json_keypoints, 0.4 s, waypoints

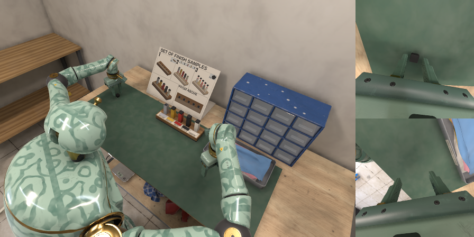R 505 -162 162, -1 0 -100, 100 0 -1, 66. L 391 609 45, 0 0 -100, -98 -21 0, 35. Base. Camera 137 -433 884, 40 57 -72, 85 -53 5
{"right": {"points": [505.7, -162.1, 281.8, 462.0, -161.7, 162.0, 548.2, -162.1, 161.6]}, "left": {"points": [390.6, 608.2, 164.9, 364.0, 602.7, 44.9, 417.7, 614.3, 45.0]}, "base": [0.0, 0.0, 0.000]}

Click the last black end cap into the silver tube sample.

{"right": {"points": [505.7, -162.3, 281.8, 461.9, -161.9, 162.0, 548.2, -162.3, 161.5]}, "left": {"points": [389.8, 607.8, 152.2, 365.9, 603.3, 31.9, 415.7, 613.8, 32.4]}, "base": [0.0, -0.1, 0.000]}
